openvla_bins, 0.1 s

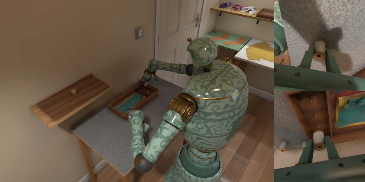R 74 -75 1664, -25 57 79, -66 49 -56, 29. L 49 273 1362, 25 59 77, -74 -40 54, 29. Base. Camera 1106, -3 -78 -63

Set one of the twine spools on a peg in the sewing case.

121 126 135 128 128 128 57 128 128 128 128 128 128 56 128 128 128
